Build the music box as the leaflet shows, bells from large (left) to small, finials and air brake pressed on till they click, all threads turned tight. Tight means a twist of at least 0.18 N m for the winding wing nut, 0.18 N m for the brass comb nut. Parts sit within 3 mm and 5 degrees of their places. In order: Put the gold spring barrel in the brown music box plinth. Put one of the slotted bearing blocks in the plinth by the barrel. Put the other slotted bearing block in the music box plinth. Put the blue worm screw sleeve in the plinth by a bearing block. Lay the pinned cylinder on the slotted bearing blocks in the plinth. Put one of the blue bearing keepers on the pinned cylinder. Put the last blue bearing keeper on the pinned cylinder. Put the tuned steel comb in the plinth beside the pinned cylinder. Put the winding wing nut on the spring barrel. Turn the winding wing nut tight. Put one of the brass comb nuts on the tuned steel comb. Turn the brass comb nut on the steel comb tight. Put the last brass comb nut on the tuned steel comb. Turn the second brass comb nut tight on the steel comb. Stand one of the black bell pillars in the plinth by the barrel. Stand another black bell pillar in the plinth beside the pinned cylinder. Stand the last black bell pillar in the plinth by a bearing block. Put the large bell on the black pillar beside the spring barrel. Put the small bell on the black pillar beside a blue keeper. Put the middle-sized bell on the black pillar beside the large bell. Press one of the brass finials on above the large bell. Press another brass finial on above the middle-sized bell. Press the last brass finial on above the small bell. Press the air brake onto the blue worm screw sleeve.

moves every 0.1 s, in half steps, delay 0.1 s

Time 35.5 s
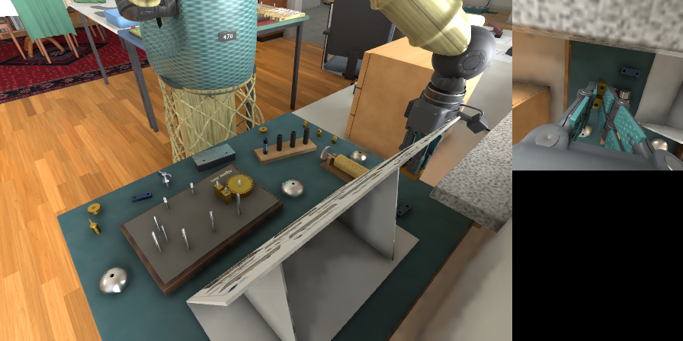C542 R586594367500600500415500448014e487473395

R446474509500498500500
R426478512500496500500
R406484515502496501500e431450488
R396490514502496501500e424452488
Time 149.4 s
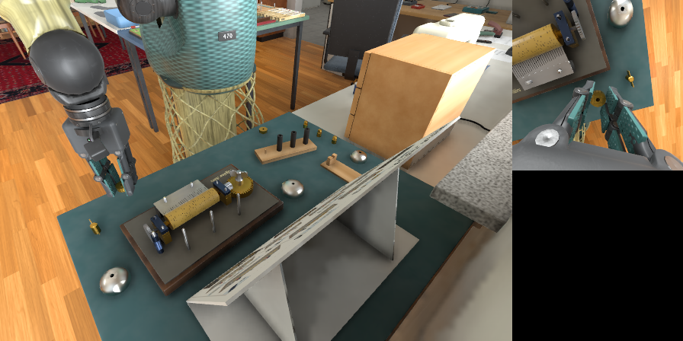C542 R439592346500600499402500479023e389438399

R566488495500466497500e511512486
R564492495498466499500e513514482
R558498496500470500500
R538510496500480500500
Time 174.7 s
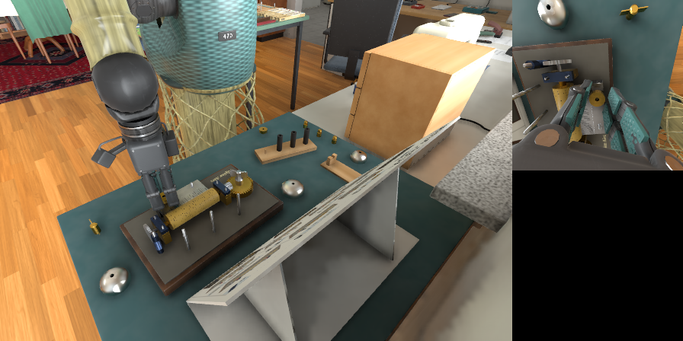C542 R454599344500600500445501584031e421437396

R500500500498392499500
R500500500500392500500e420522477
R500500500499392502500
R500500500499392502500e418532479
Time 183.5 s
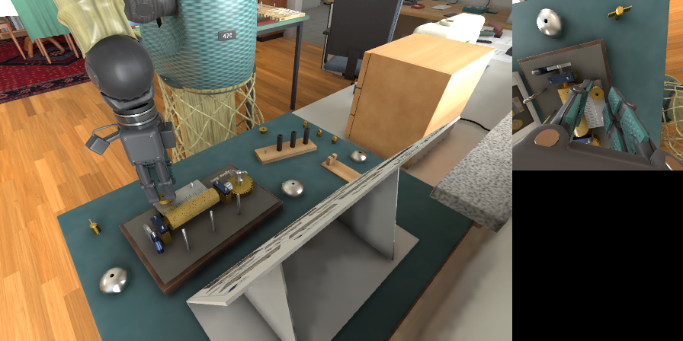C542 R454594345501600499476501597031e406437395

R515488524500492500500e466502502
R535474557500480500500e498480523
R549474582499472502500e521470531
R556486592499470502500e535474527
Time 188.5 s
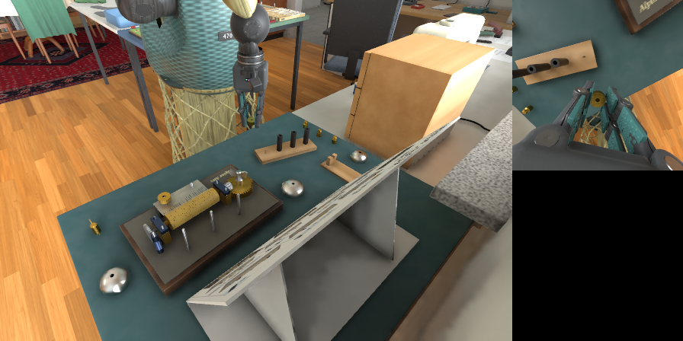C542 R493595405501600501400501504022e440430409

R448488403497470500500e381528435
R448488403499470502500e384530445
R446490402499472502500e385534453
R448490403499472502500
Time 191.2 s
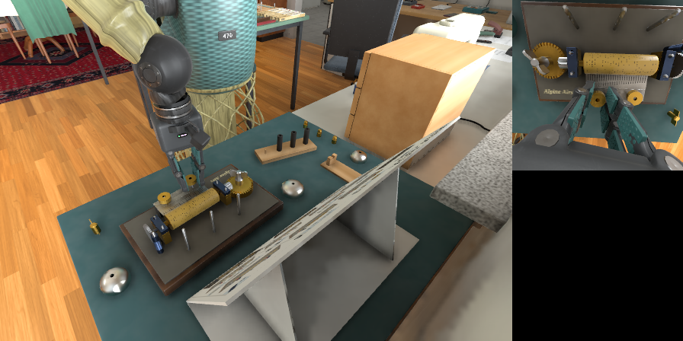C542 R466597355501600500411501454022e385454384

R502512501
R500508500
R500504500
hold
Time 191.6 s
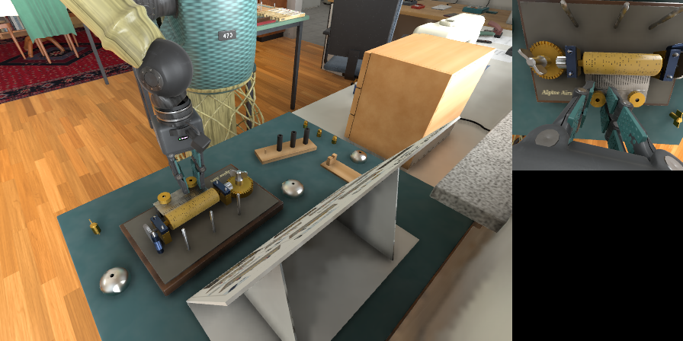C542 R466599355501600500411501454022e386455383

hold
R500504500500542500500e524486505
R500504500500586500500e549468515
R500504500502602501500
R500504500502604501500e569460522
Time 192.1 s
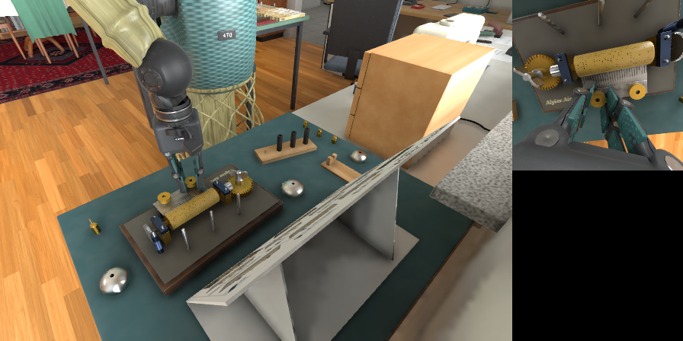C542 R466599355501600500400501503022e394449386

R500504500500604500500
R500504500500606500500e576464525
R500504500502606501500
R500504500502606501500
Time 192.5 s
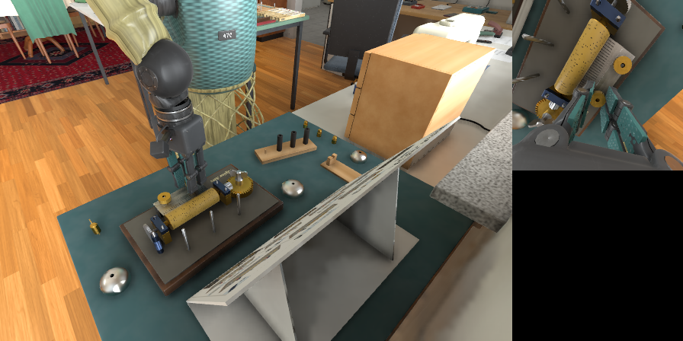C542 R466599355501600499425501566022e410440392

R500504500502606501500e577476528
R502504501502604501500
R500504500502604501500
R502504501502604501500e570488523
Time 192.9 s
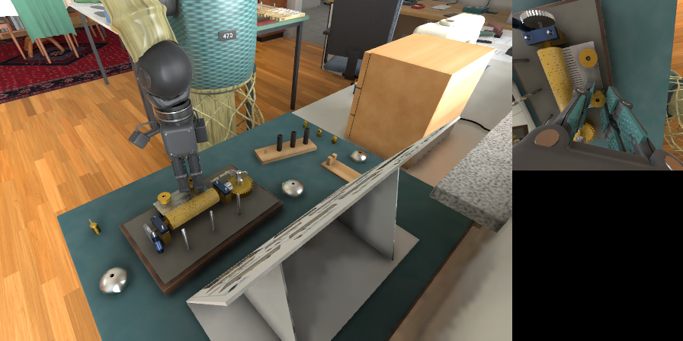C542 R466599355502600499505501600022e426435398

R502504501502604501500
R500504503503598500500
R502504501503562500500
hold
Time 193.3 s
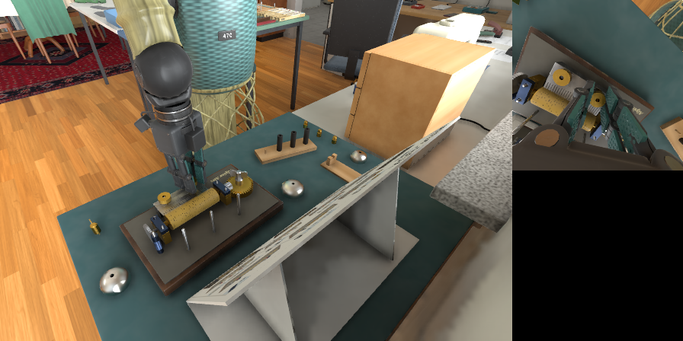C542 R466599355501600499564500577022e438434403

hold
R500500500500500500500
hold
hold
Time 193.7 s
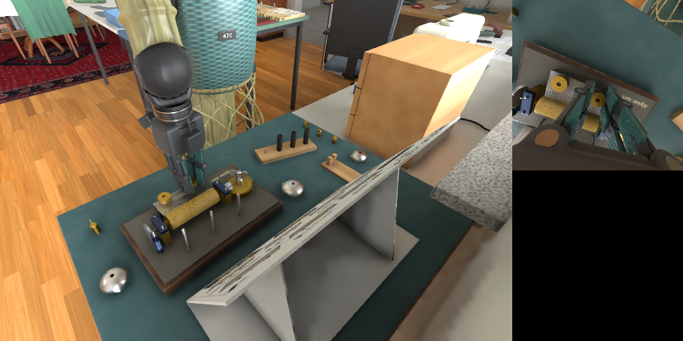C542 R466599355501600499565500576022e438434403

hold
R502502501502454501510
R502504501502408501509e445510473
R499504502500392500500
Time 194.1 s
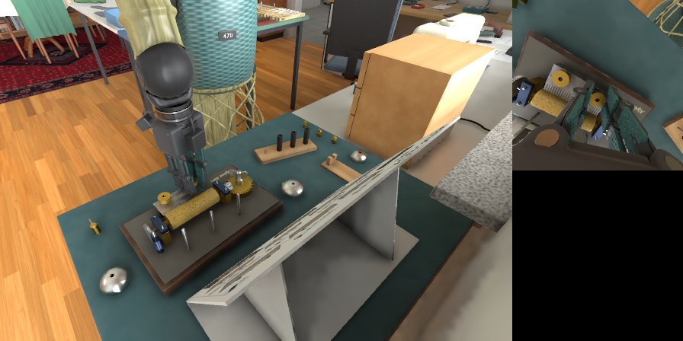C542 R466599355501600500536500593032e433435400

R499500502498390499500e427514470
R502498501498392499500
R500500500500392500500e423522469
R500500500500392500500e420528470
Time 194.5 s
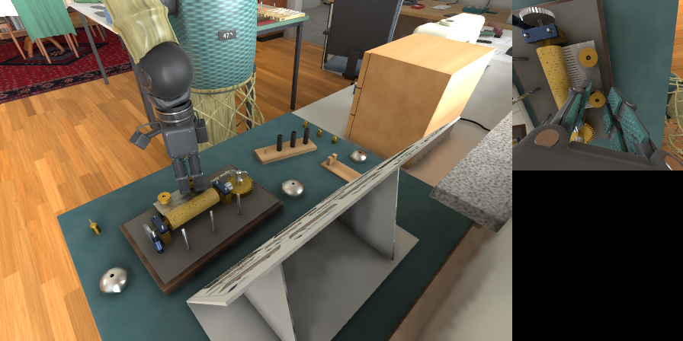C542 R466599355501600500454501589032e417438394

R500500500500392500500e417532470
R500500500497392500500e420538470
R500500500498392499500
R500500500500392500500
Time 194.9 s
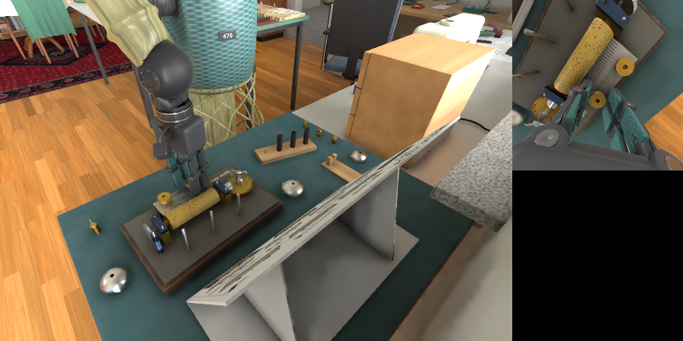C542 R466599355501600500401501515032e399446388

R500500500499392502500e432546474
R502500501500392500500
R502500501500392500500e438548479
R500500500498390499500
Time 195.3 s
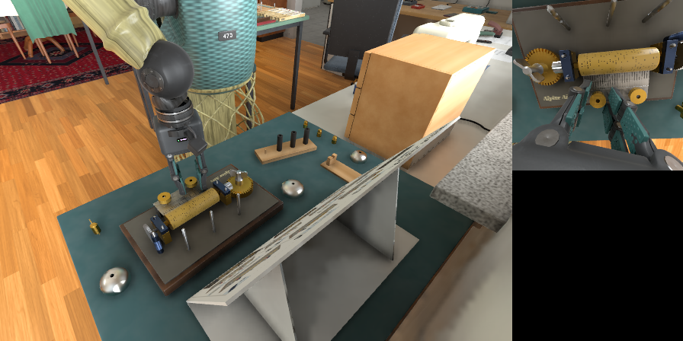C542 R466599355501600499422501437032e384457382

R500500500498390499500e452542484
R502500501499394502500e458542483
R502500501499396502500
R500500500500396500500e467536490
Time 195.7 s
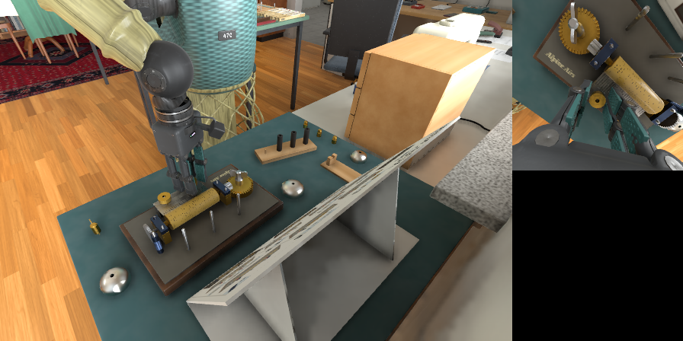C542 R466599355501600499483499401032e375465379

R500500503500396500500
R499500502500396500500e472534491
R502500501498396499500
R500500500498398499500e478532493
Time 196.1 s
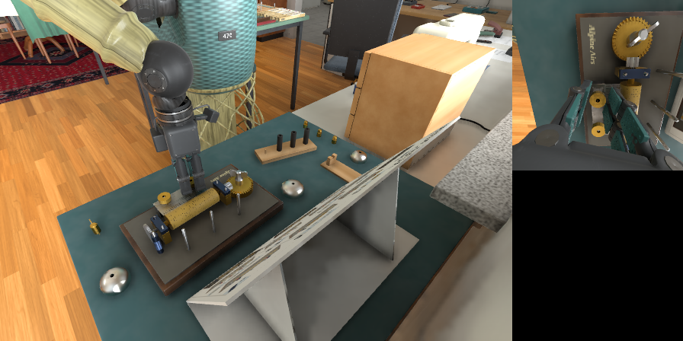C542 R466599355502600499567499425032e369473378

R500498500500398500500
R502500501500398500500e473542490
R502500501499400502500e473542490
R500500500498400499500
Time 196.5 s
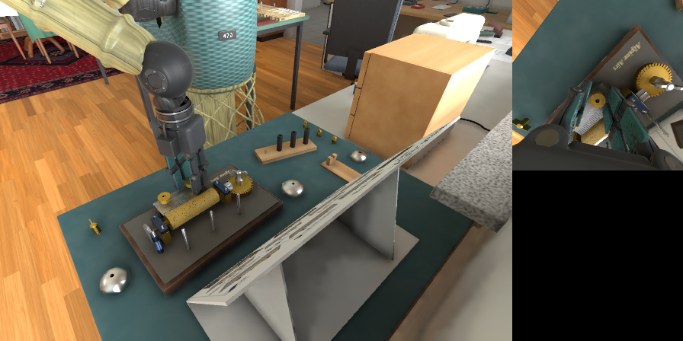C542 R466599355501600500599499484032e363480376

R502500501498400499500e487520498
R502500501500400500500
R500500500500402500500e490518497
R500500500500416500483
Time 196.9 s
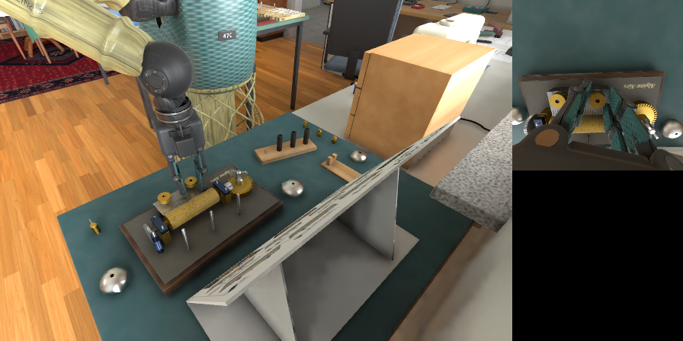C542 R466599355501600500583499556032e361484375

R502500501500486500500e534452508
R502498501500564500500e555414517
R503496500499600502500
R500496500500606500500
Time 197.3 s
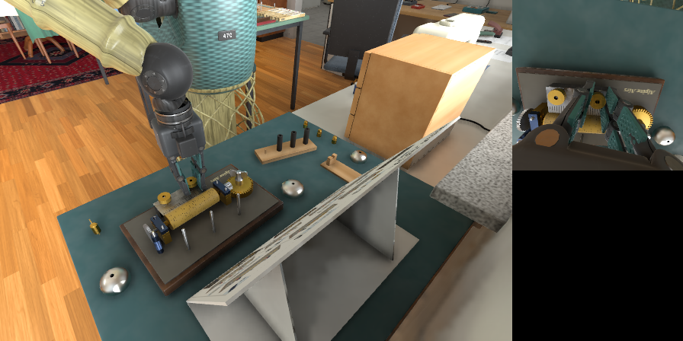C542 R466600355501600500595499533022e369473377

R500496500500606500491e524466511
R500496500502604501500
R500496500500604500500e527466510
R500496500502606501500
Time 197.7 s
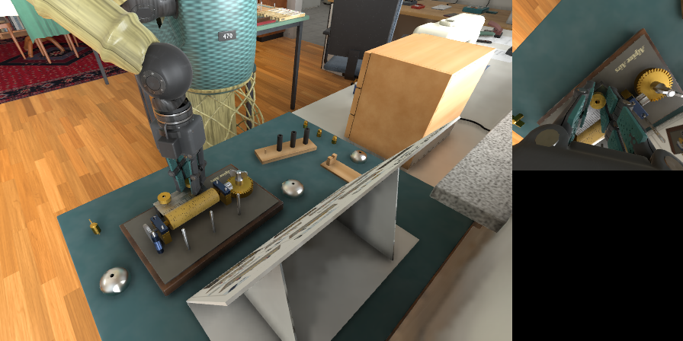C542 R466600355502600500589498455022e375466379

R500496500502606501500e538460513
R500496500502608501500
R500496500502608501500e550456517
R500496500502610501500e554454518
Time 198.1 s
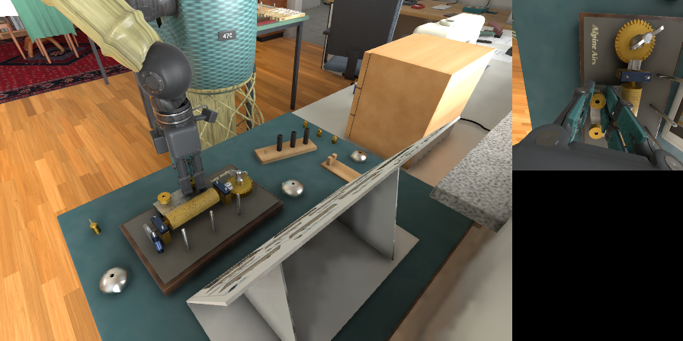C542 R466600355502600499517499402022e384457382

R500496500502610501500
R500496500502608501500e563456523
R500496500502610501500
R500496500503608500500
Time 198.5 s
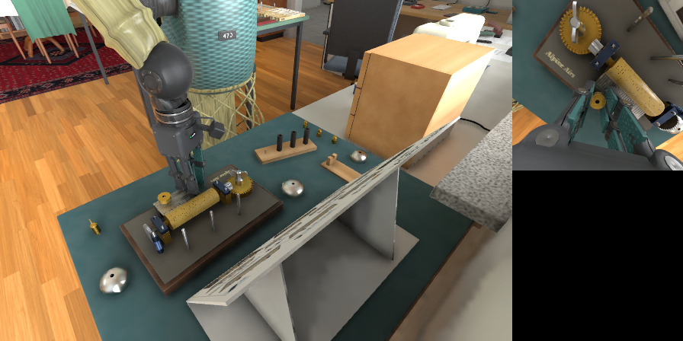C542 R466600355502600499439500421022e399446387

R500496503503610500500e571462529
R500496503503610500500
R500496503503608500500
R500496503502608501500e571474529
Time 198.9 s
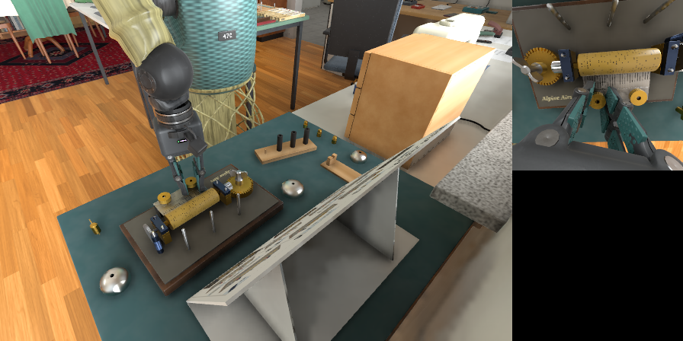C542 R466600355501600499402501482022e416439394

R500496503502610501500
R500496503503608500500
R503496502503610500500
R503494502502608501500
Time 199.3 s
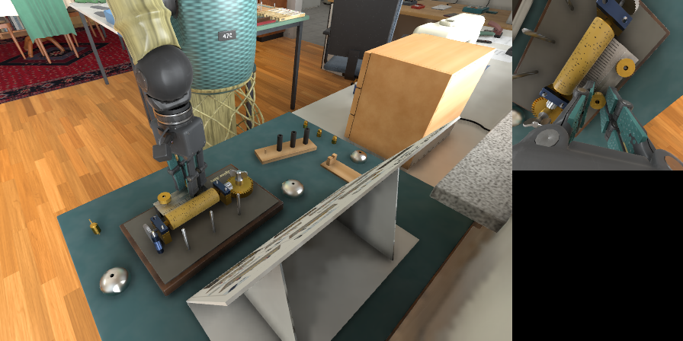C542 R465600355502600499422502562022e431435400

R503494502502608501500e562492527
R503494502502608501500
R503494502503608500500
R503494502503608500500
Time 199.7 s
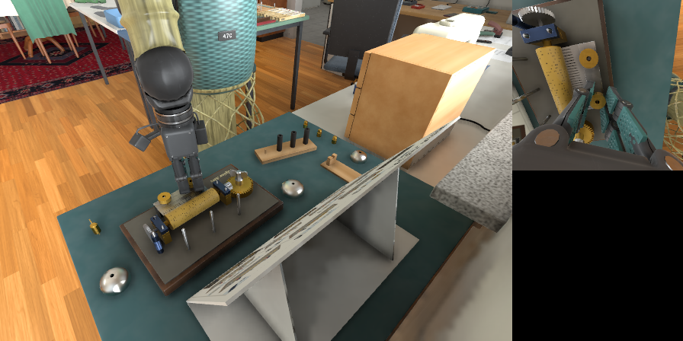C542 R465600355501600499493501600022e445434405

R503494502503608500500
R504496501503608500500e560504527
R504494501503580500500
R504494501502534501500
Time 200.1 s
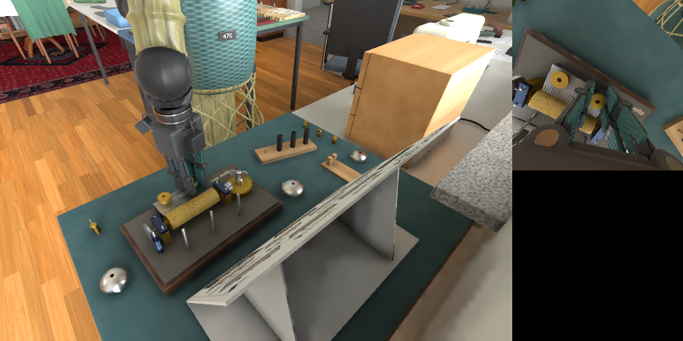C542 R465600355501600499565500576022e458435410

R504494501500506500500
hold
R502498501500500500500
hold
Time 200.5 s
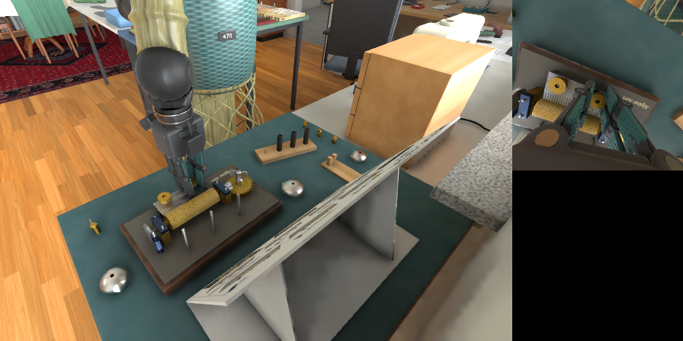C542 R465600355501600500567500575022e460435411

hold
R502498501
hold
R502500501500500500500
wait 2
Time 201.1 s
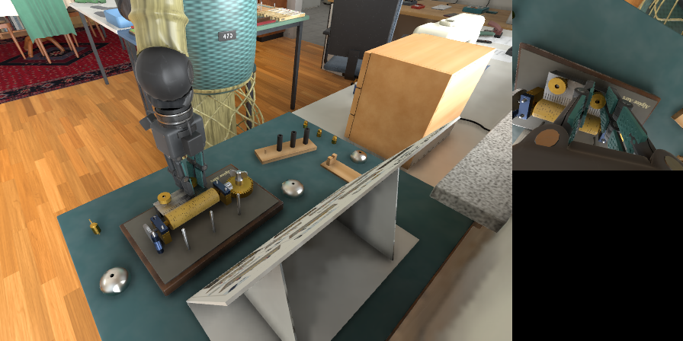C542 R465600355501600500567500574022e460435411

hold
R502498501500448500510
R503496502498400499509
R502496501498388499500
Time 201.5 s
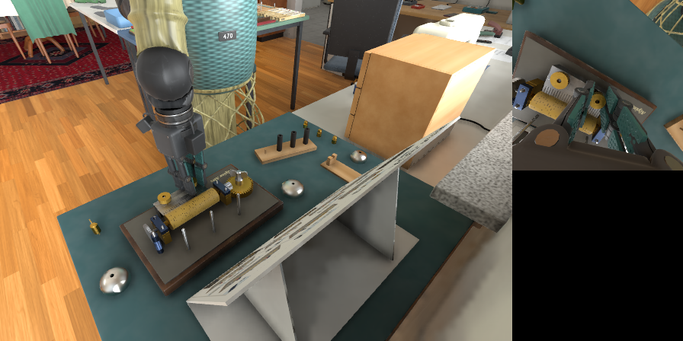C542 R466599355501600499527500596031e454434409

R499498502500390500500e430496473
R502498501500390500500
R500498500498390499500
R500500500498392499500e433504472
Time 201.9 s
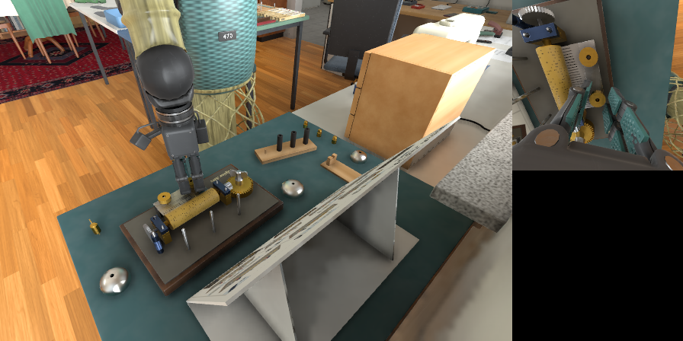C542 R466599355501600499446501584031e439434403

R500500500499390502500
R500500500499390502500e432512471
R500500500500392500500
R497500500498394499500
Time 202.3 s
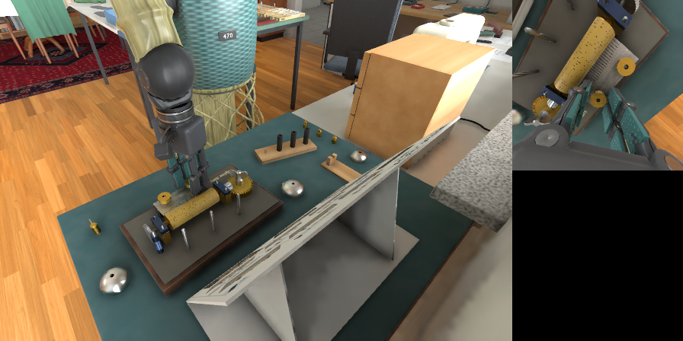C542 R465599355501600500401501515031e424436397

R499500502498394499500
R502498501500392500500e420528470
R501498498499392502500e417534467
R498500499497392500500
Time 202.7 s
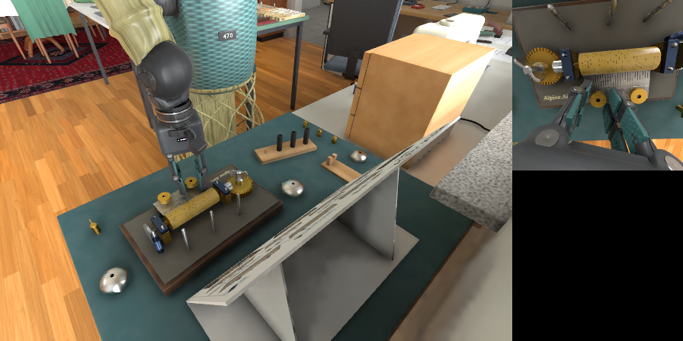C542 R466599355501600499416500445031e407442391

R500500500500392500500
R502500501500390500500e422548471
R502500501500392500500
R499500502500392500500e434548478
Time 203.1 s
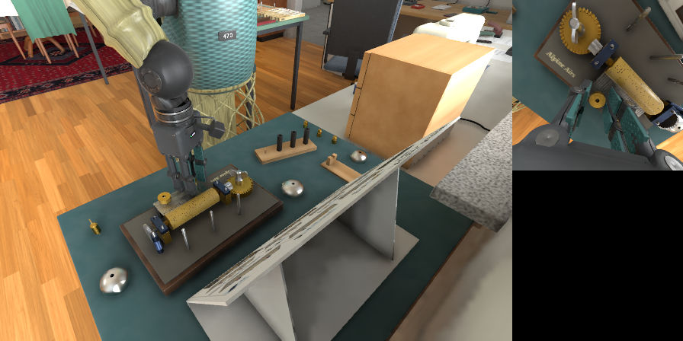C542 R466599355501600500495500400031e390452385

R500500500498392499500
R502500501498392499500e446546482
R502500501499392502500
R500500500499394502500e456542485
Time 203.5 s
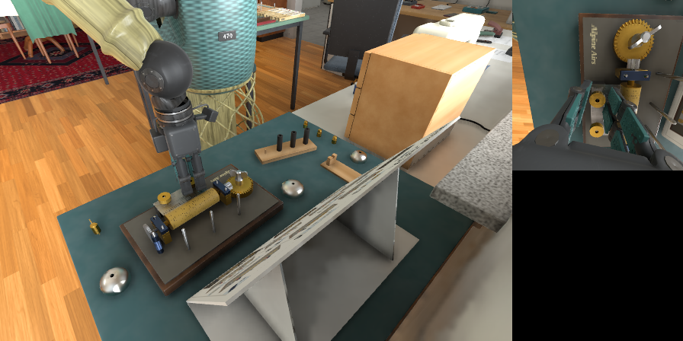C542 R466599355501600499563499422031e379461381

R500500500500396500500
R499500502500396500500
R502500501498396499500e472534491
R502500501500396500500
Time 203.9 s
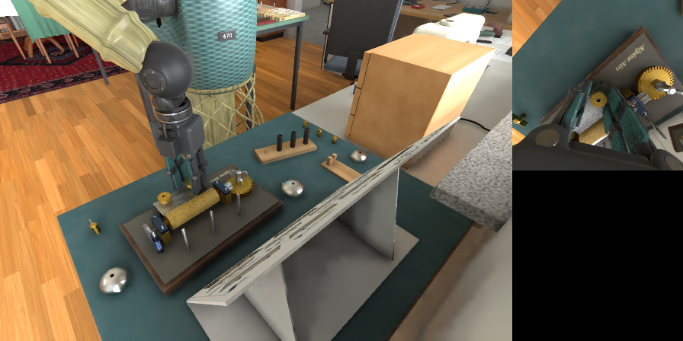C542 R466599355501600499600499491031e371470378

R500500500500396500500e474534491
R502500501500396500500
R502500501498398499483e472540491
R502498501500452500500e496504499
